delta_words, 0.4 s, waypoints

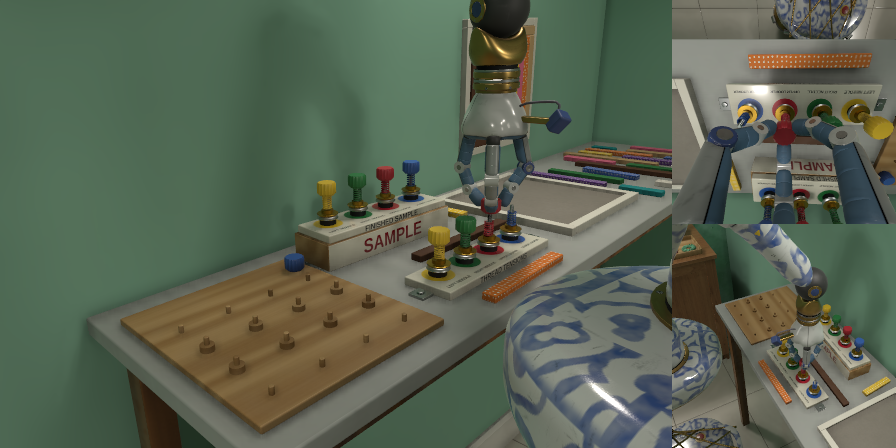R 211 225 760, 1 100 0, -97 1 -24, 21, tips 0 -18 145, 17 9 145, -16 9 145. Base. Camera 314, -1 32 95, 100 4 0

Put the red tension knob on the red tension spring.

R down 4 close 15t500509496i488493494m512493494 B501501500
